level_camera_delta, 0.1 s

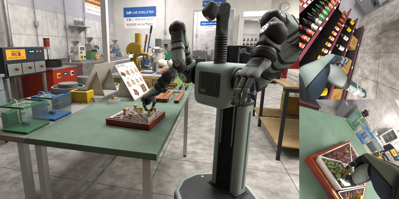R -5 329 1150, -1 100 2, -97 -1 22, 5, tips 13 27 104, 14 52 105, 5 38 53, -8 36 47. L 263 148 615, -1 100 0, 77 1 64, 81, tips 13 10 103, 18 -89 104, 3 -89 105, -11 -90 102. Base. Camera 411, 0 23 97, 100 0 0

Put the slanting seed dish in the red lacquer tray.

R501504500500500500495t501509497i501490497m500500500r500500500 L500500500 B500500500
